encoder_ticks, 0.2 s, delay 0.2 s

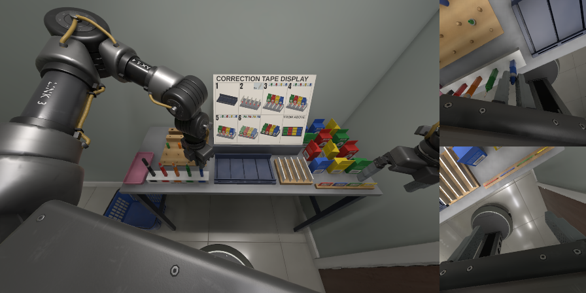R joints -39 135 32 120 -59 21 153, 445 -385 210, 0 0 -100, 0 -100 0, 110. L joints 110 26 -114 130 -67 4 166, 409 181 124, 0 0 -100, -42 -91 0, 13. Torso joints 754. Camera 125 21 597, 63 18 -76, 27 -96 0
1607,3583,2414,3411,1375,2288,3786,110,3299,2339,747,3523,1286,2096,3941,13,754

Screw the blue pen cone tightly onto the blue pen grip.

1607,3583,2414,3411,1375,2288,3786,110,3296,2340,751,3523,1282,2095,3679,0,754
